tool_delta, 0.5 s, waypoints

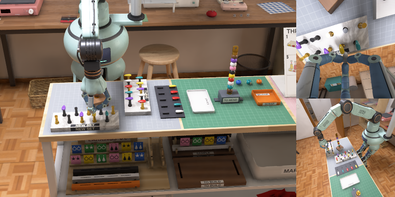R -189 878 1287, 0 100 1, 77 0 -64, 11, tips 0 -15 133, 11 6 133, -11 5 132. Base. Camera 965, 1 54 84, 100 -1 0

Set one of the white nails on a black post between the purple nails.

R440429507500501473489t500504497i496495497m502500499 B500500500
